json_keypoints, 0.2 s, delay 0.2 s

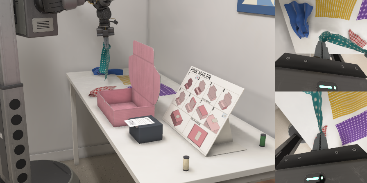R 533 -66 1043, 8 1 -100, 83 -55 6, 2. L 630 83 1043, 4 -1 -100, -56 -83 -2, 2. Base. Camera -785 -1880 1412, 63 72 -29, 75 -66 1
{"right": {"points": [523.4, -66.7, 1162.3, 523.6, -60.1, 1042.0, 541.6, -72.1, 1043.3]}, "left": {"points": [625.5, 84.2, 1162.7, 624.4, 74.2, 1042.6, 636.4, 92.2, 1042.9]}, "base": [0.0, 0.0, 0.000]}

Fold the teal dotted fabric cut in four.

{"right": {"points": [532.9, -67.8, 1160.1, 536.8, -63.3, 1039.8, 553.7, -73.8, 1041.6]}, "left": {"points": [630.2, 87.0, 1161.0, 630.2, 79.0, 1040.8, 646.0, 91.2, 1041.7]}, "base": [-0.1, 0.0, 0.000]}
